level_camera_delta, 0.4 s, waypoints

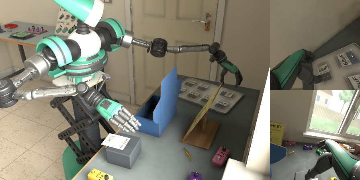R -47 610 813, 57 82 -1, 54 -38 -75, 96, tips 15 -12 123, 21 106 124, 4 106 125, -13 107 122, -28 104 102. L 505 713 1284, 3 100 -2, -87 3 50, 57, tips 15 -11 124, 21 -83 126, 4 -83 125, -12 -84 122, -28 -86 109. Base. Camera 1598, -2 49 87, 100 4 0

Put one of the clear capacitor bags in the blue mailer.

R500500501t500500500i500500500m500500500r500500500l500500500 L499556500500507499501t500500500i500500500m500500500r500501500 B500500500
